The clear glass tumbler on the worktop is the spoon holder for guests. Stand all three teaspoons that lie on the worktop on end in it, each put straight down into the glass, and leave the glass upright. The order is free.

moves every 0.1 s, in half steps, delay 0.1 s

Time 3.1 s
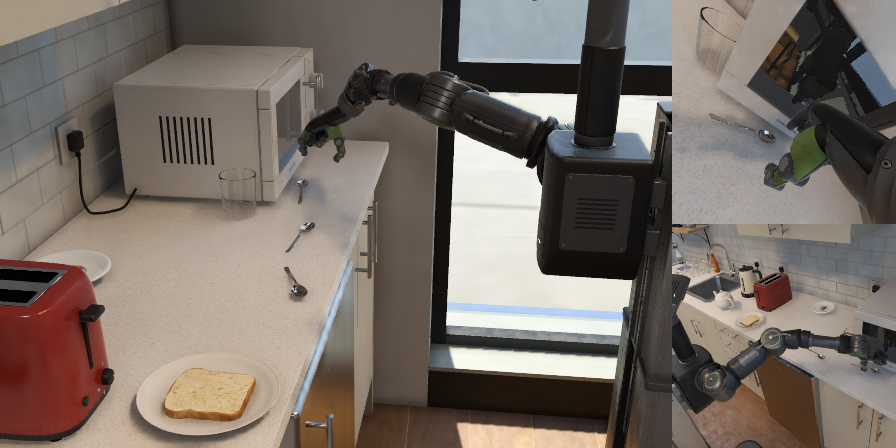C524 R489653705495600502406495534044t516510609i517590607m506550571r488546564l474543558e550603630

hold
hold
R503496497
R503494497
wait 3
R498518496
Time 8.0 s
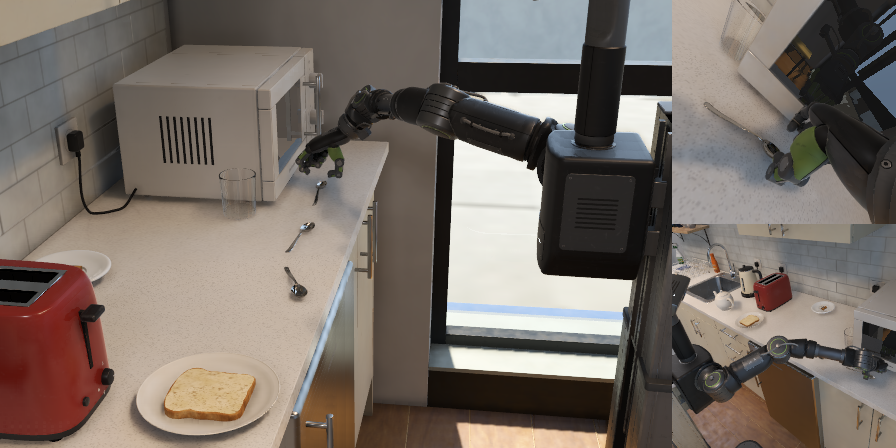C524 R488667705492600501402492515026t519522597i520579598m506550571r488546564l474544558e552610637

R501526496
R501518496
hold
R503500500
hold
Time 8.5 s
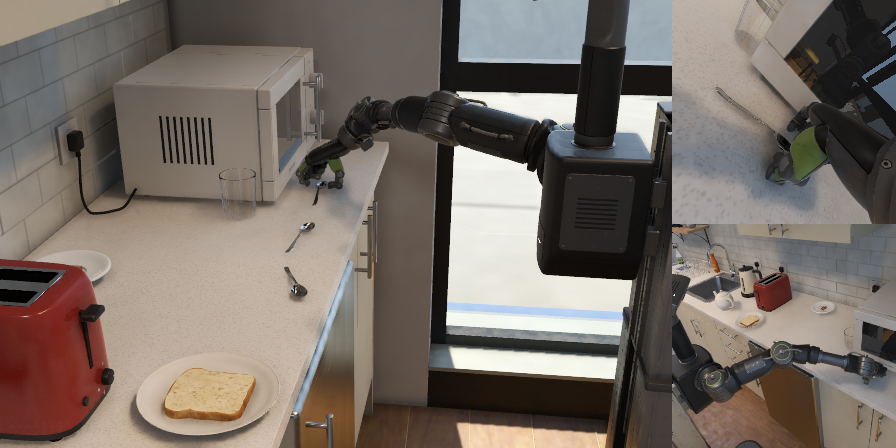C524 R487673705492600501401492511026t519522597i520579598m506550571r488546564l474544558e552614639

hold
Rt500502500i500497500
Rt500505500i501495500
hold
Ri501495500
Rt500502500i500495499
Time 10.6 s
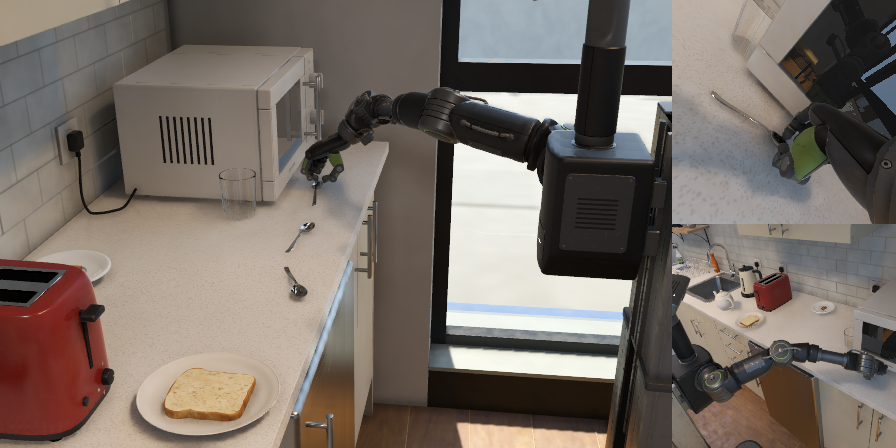C524 R488670705492600501401492511002t519537597i522559596m506550570r488546564l474544558e552612639

Rt500496500i499510502
Rt500490500i498516502
Rt500485501i497520502
Rt500488500
Rt500492500
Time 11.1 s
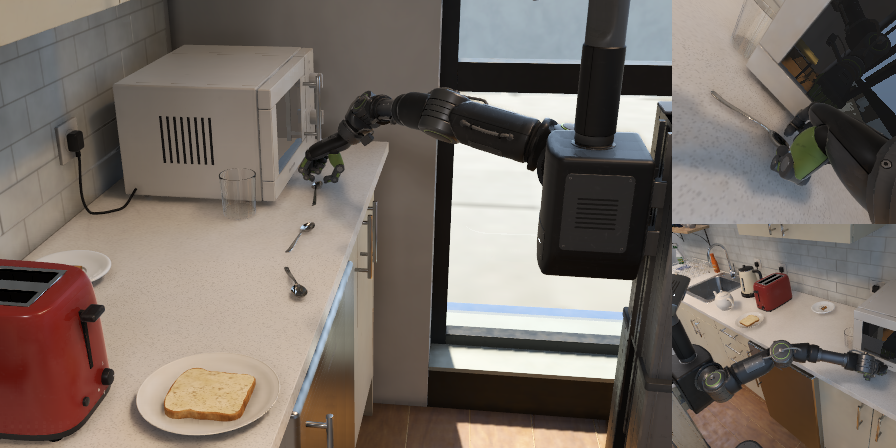C524 R488670705492600501401492511014t519530598i520571597m506550570r488546564l474544558e552612639

hold
hold
hold
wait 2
R493504496500496500500
R486512495500492500500
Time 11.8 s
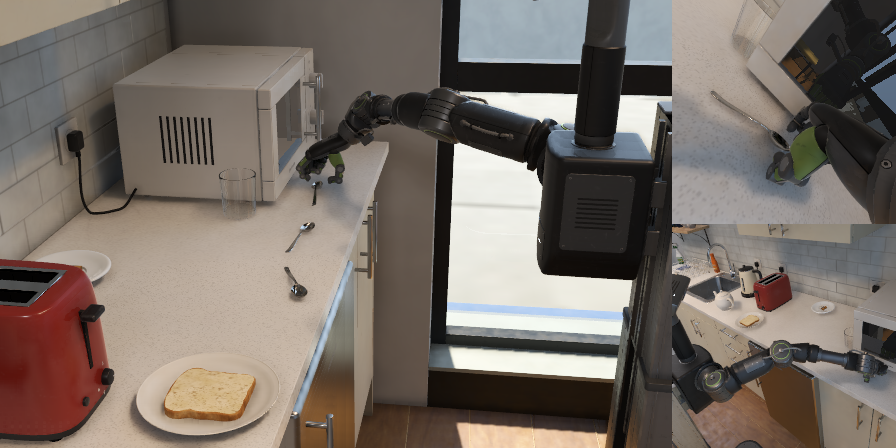C524 R488670705492600501401492511025t518522597i519578598m506550570r488546564l474544558e552612639

R490520496
R497520497
R501512496
hold
hold
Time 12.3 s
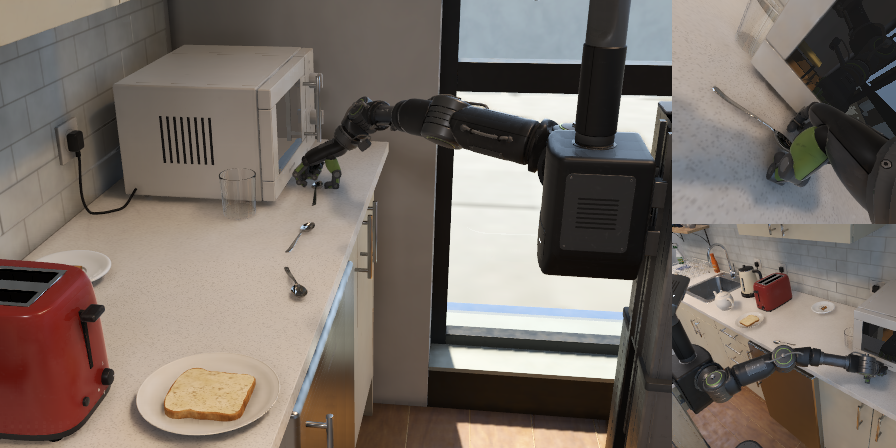C524 R486674705492600501401492507025t518523597i519578598m506550570r488546564l474544558e554616642

Rt501498501
Rt501502501i500497500
Rt501504501i501495500
hold
Ri501495500
Rt501503501i501495500
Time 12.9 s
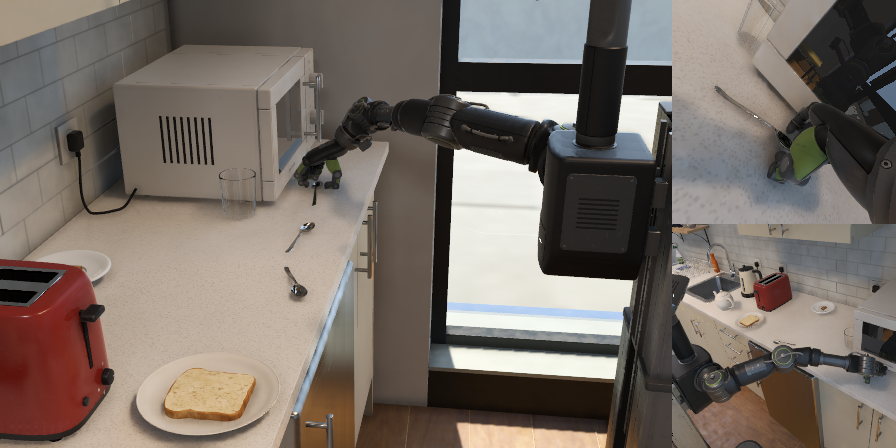C524 R486674705492600501401492507021t518525597i520574598m506550570r488546564l474544558e554617642

Ri500495500
Rt500503501i500495500
Rt500504501i500495499
Rt500504501i501495499
Rt500504501i501495499
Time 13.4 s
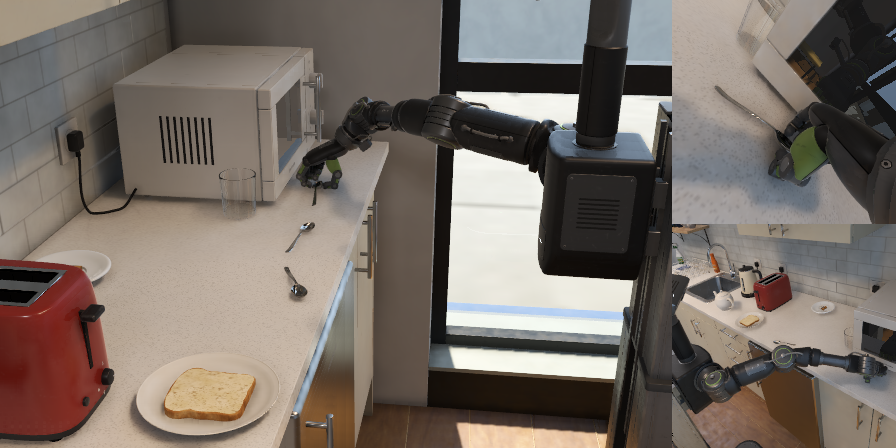C524 R486674705492600501401492507015t518528597i521567598m506550570r488546564l474544558e554617642

Rt500501501i500499500
Rt500502500i500498499m500500499r500500499l500500499
R499504499t501504499i501496498m500500497r500500498l500500498
R499496499
R499488499t500503500m500500497r500500498l500500498
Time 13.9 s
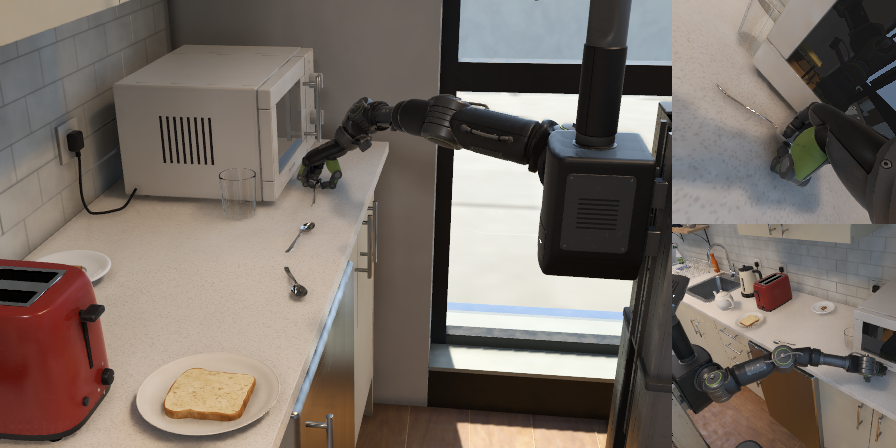C524 R486674705492600501401492507008t519532596i521563596m506550569r488546563l474544557e554617642

R500478497t500503500i500497499m500500497r500500498l501500498
R503472497t500504499r500500498
R503460497i500497499m500500498r500500498l500500498
R501450499t500504499m500500498r500500498l500500498
R500450497m500500498r500500498
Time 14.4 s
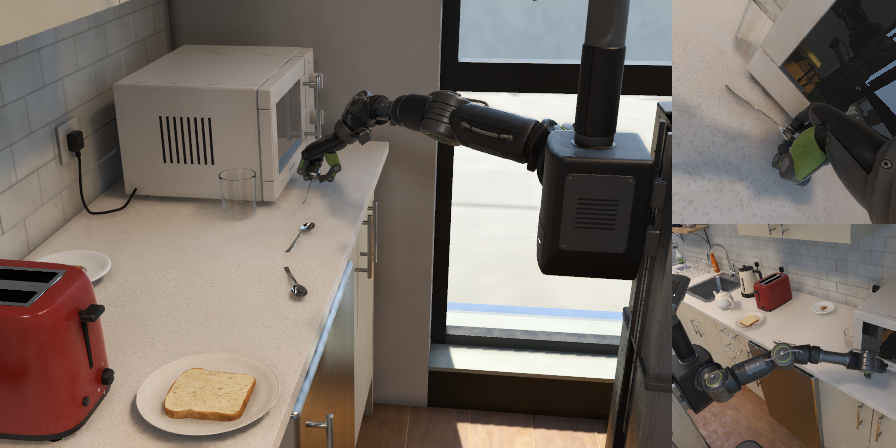C524 R485669705492600501401492507003t519535596i522559595m507550565r488546560l475544555e554614641

R503458497i500498500m500500498r500500498
R503476497t500504499l500501499
R503490497i500497499r500501498
Rt501505498
hold
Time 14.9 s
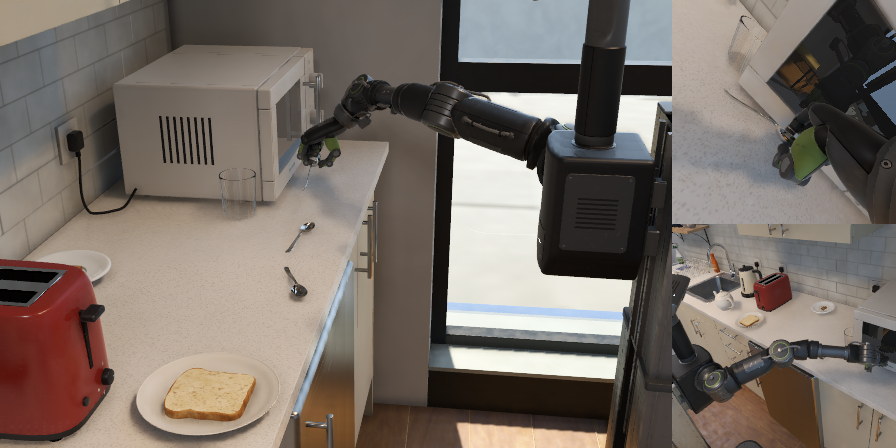C524 R485661705492600501401492507002t518536597i522558595m507551563r488547557l475545552e554610640

hold
Re507490507
R501498499e515482514
Re518480516
Re520480516
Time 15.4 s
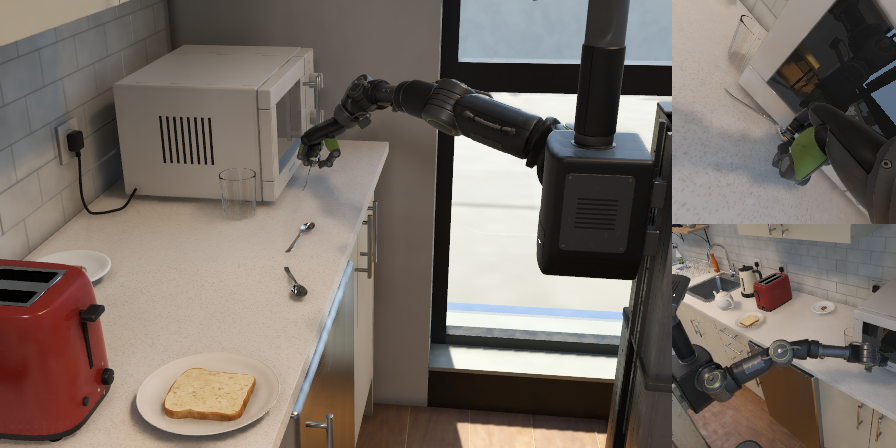C524 R485661705492600501401492507002t519536597i522558595m507551563r488547556l475545552e555608642

Re519484515
Re520486516
Re520488516
Re523490519
R501488484504498501500
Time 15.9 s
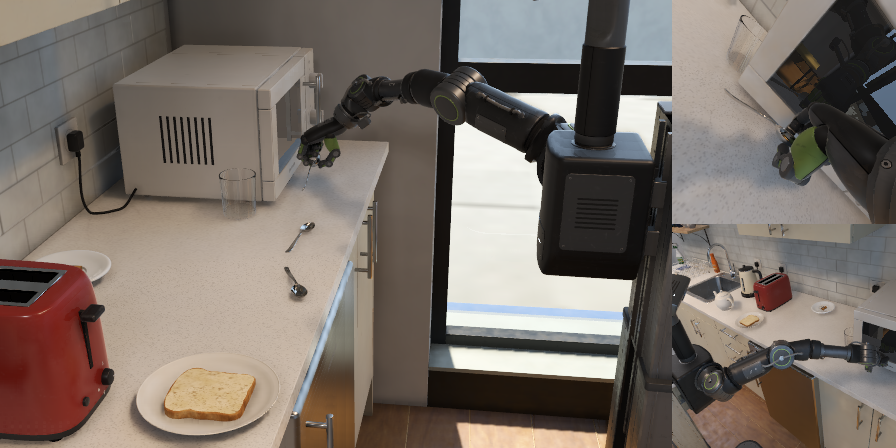C524 R485661705492600501401492508002t519536597i522558595m507551563r488547556l475545552e560604646

R500472465511494502500
R499456436518492501500
R498442417525490499500e518402434
R501434408530488500500
R502436407530488500500
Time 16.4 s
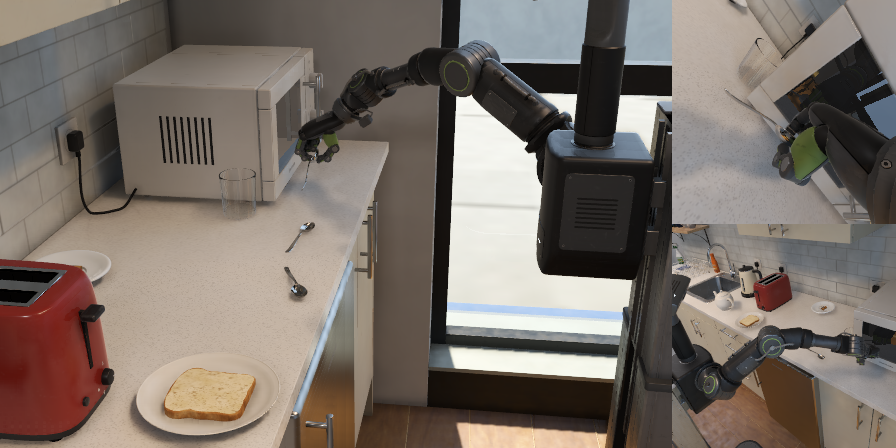C524 R484653694490599513400490501002t519536597i522558595m507551563r488547556l475545552e564586637

R501438408528490499500
R498438408528490499500
R495438408530488500500e528460414
R493438411533486500500e527470416
R487440420533486500500e518484419
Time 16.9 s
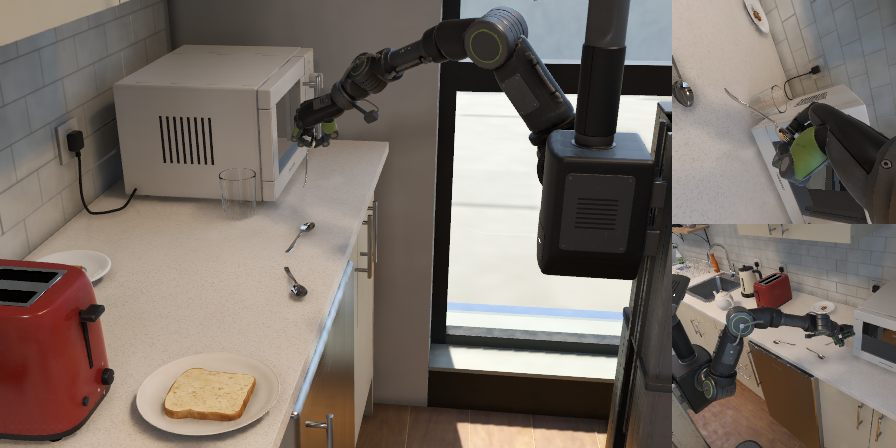C524 R483636671487591538401491488002t519536597i522558595m507551563r488547556l475545552e571569614

R479446431533486500500e512494429
R470454444534486502500e504502440
R464460456535486500500e494510451
R458466469535488500500e485516464
R453472483534488502500e477518481
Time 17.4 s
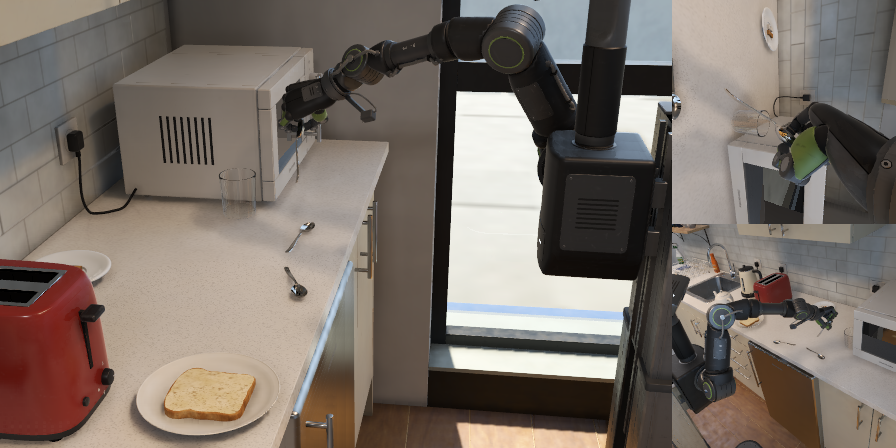C524 R477622655480575563404497474002t519536597i522558595m507551563r488547556l475545552e573568596

R445480498534486502500e470520497
R440486512534486502500
R436494522534486502500
R435496529535486503500
R432498532535486503500
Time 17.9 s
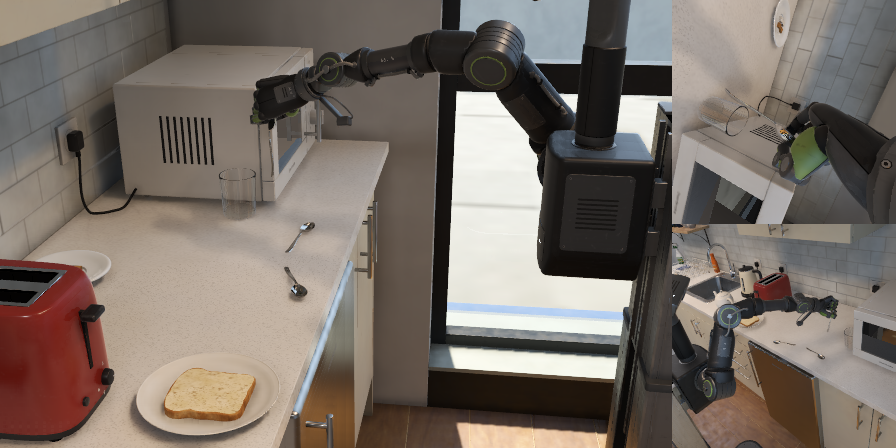C524 R461617656471552580407507463002t519536597i522558595m507551563r488547556l475545552e564575595

R432496535535486503500
R437498532531488502500
R450498527526490502500
R468498517518492501500
R488496508510496501500
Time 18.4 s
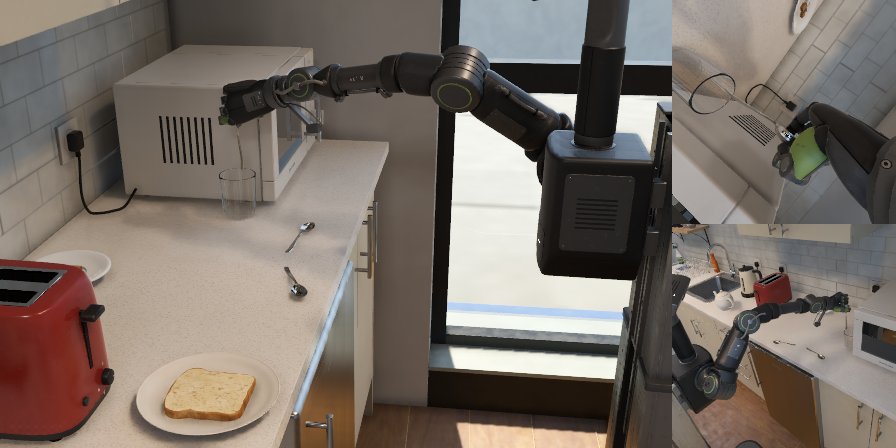C524 R444617665461527588412518456002t519536597i522558595m507551563r488547556l475545552e552587604

Rt500505497i500498500
hold
R503498497
R504506498497500500500
R507518501491502497500
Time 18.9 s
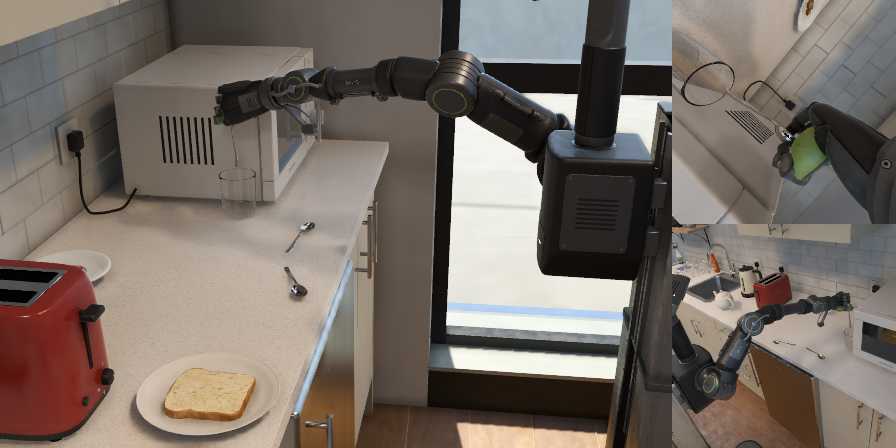C524 R442616666460523589413520455002t519536597i522557596m507551563r488547556l475545552e551589605

R507532504490502493500
R500546506491500489500
R493556504492500488500
R490556505494500489500
R492554503494500489500
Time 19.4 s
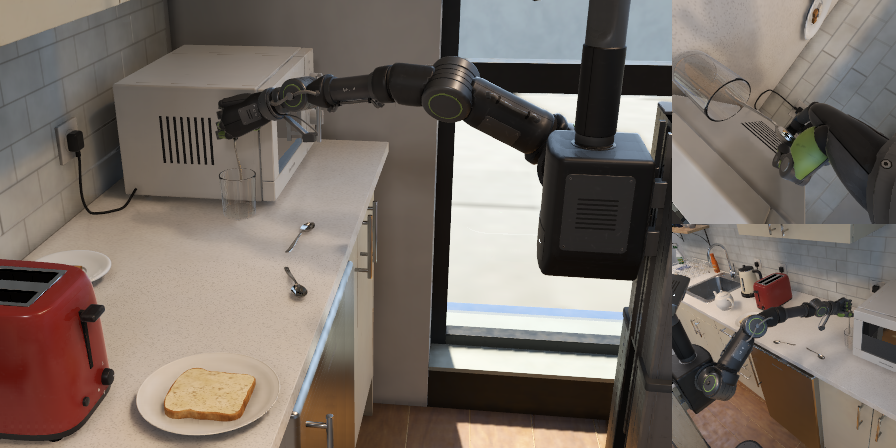C524 R442627667463533587414522454002t519536597i522557596m507551563r488547556l475545552e549592608

R492554503494500489500
R493546502494500492500
R496534502497500494500
R497522500498500496500
R499516499
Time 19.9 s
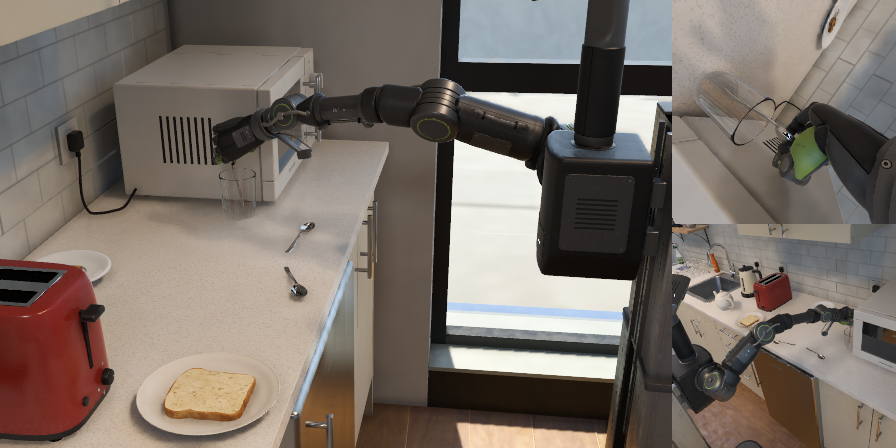C524 R440640669466540585416527453002t519536597i522557596m507551563r488547556l475545552e545603612

R500508497499500499500
hold
hold
R501500499
hold
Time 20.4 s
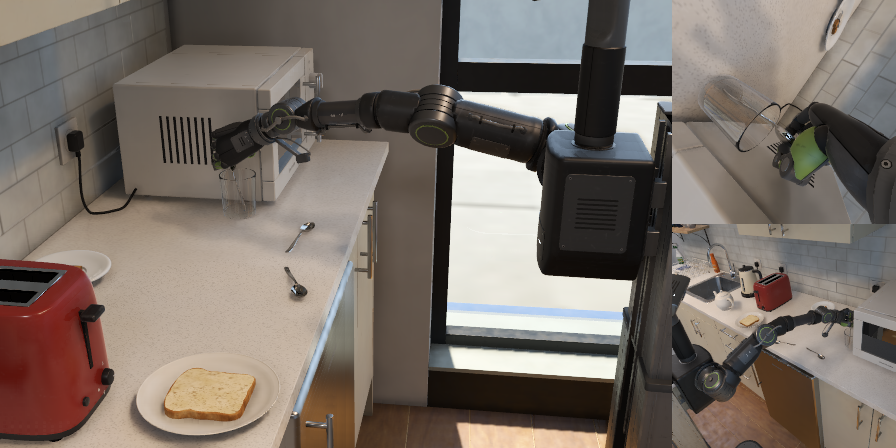C524 R439643669467542585416528453002t518536597i522557596m507551563r488547556l475545552e545605613

hold
hold
Rt501505497i500499500
Rt500502499
Rt500499500i500501500
Rt500499500
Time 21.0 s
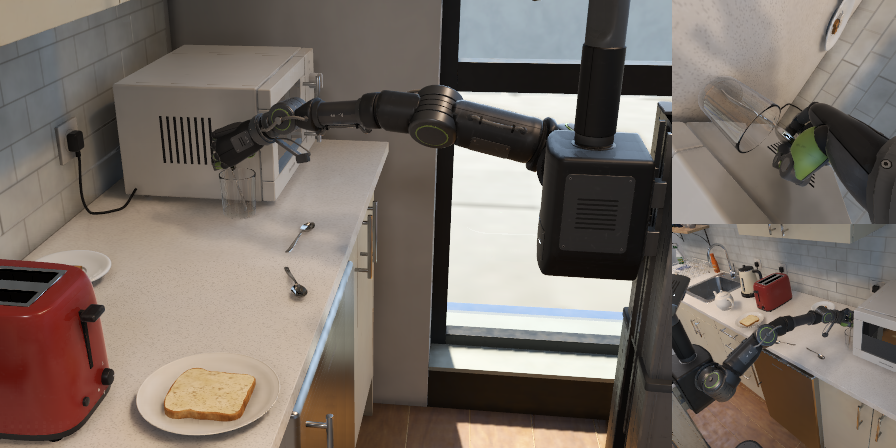C524 R439643669466542584416528453003t518535597i522557596m506551563r488547556l475545552e544605613

Rt500498500i500502501
Rt500498500i499503501
Rt500496500i499504501
Rt500491500i498513502m500500504r500499502l500500501
Rt501488501i498517501m500498504r500498503
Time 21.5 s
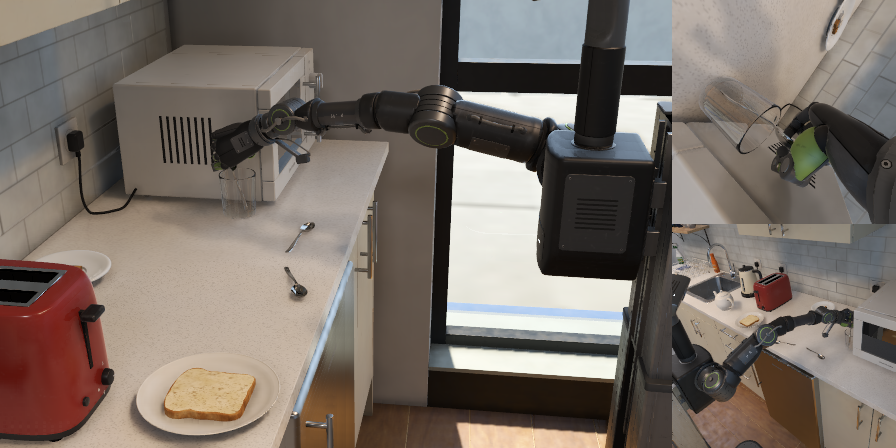C524 R439643669467542584416528453009t518531597i522561597m507551563r488547556l475545552e544605613

Rt501489501i498515501m500500506r500499505l500499505
Rt501494500i499509500r500500504l500499504
Rt500500499m500501503r500500503
Rm500500502r500500503l500500502
Rr500500502
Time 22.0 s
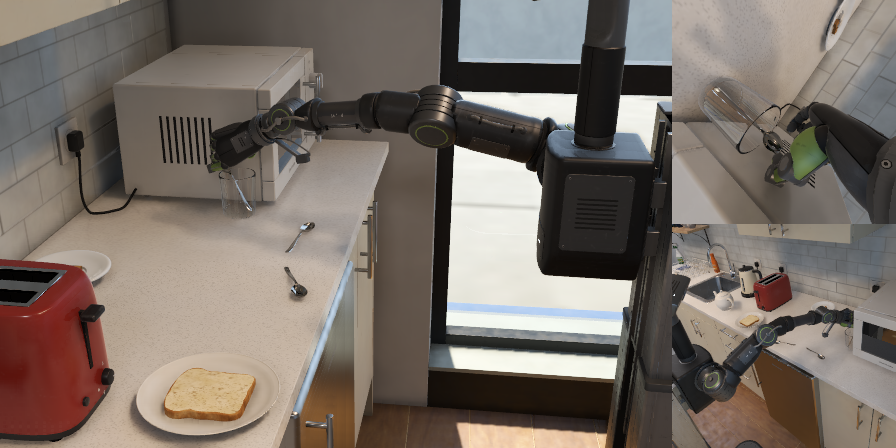C524 R439643669466542585416528453028t519520598i519578598m507550570r488546562l474544557e544605613

hold
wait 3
Re502496507
hold
R501492499t500503500i500497500e503494511
R498476490t500505500i501495500e503492511
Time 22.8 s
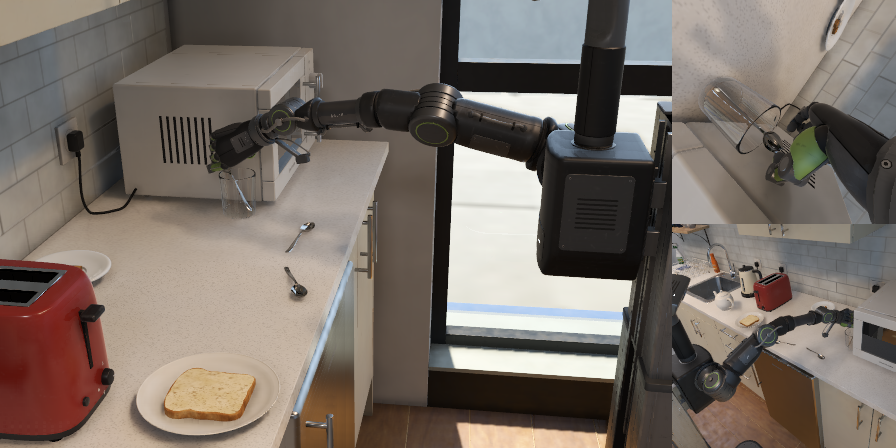C524 R439643669466542585416528453026t519522597i519579598m507550571r488546564l474544558e545605614

R495456482i501495500
R498438470497500500500i501495500
R506432456491502497500t500502500
R530450441483506498500t500502500
R554478427476508497500t500502500
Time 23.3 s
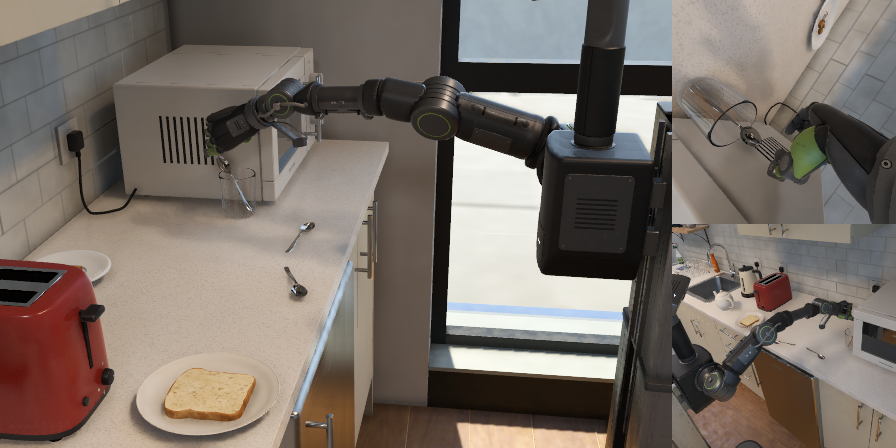C524 R438632663467544583416527453018t519527597i520572598m507550571r488546564l474544558e546601613

R569492420472510495500t500499500i500499500
R574498418469512493500t500501499i500496499m500500499r500500499l500500499
R575502420466512493500t500501500i500499500m499500500r500501500l499500500e554438454
R574502418466512493500t500503499i500498499m500500499r500500499e558440472
R571504415466512493500t500501500i500502500m500500501r500500501l500500501e559448481
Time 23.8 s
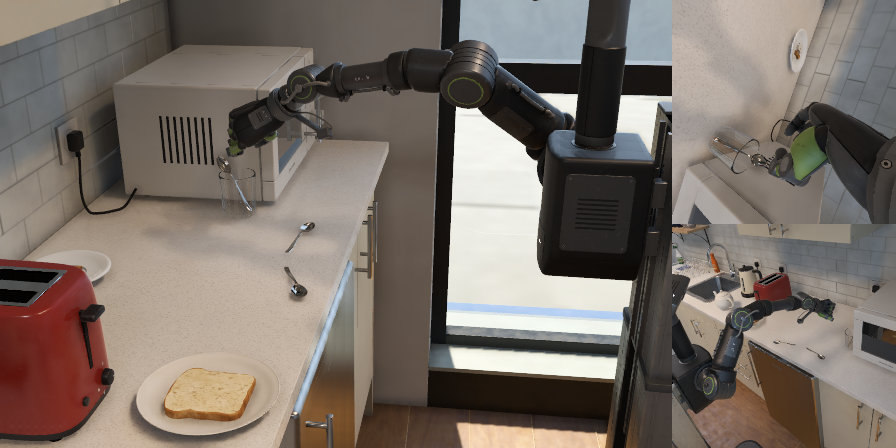C524 R455630643476565572413518454015t519529597i521569597m506550570r488546563l474544558e558581597

R566508414464512491500e555458483
R559514416463512493500e545470484
R549518418463512493500e536478487
R536526424463512493500
R526532428463512493500
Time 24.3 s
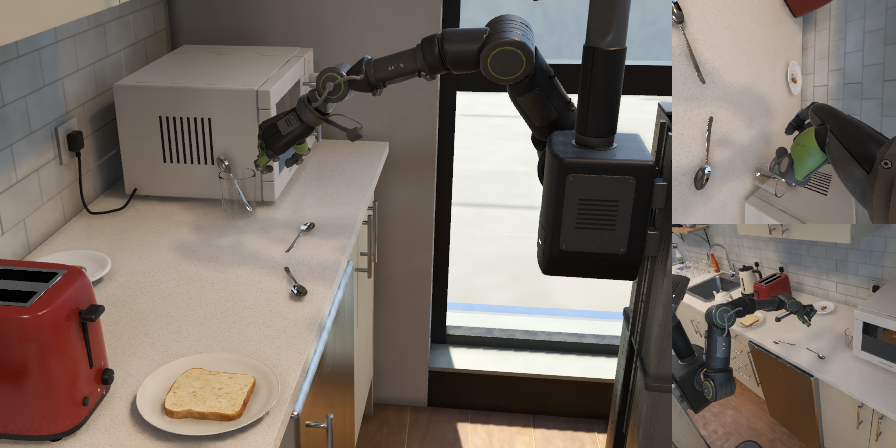C524 R471633621487586550409509460014t519530597i521571597m506550571r488546564l474544558e571570592

R512538434463512493500
R502542439463512493500
R495548441463512493500
R491550442463512493500
R491544451469510495500e474512528
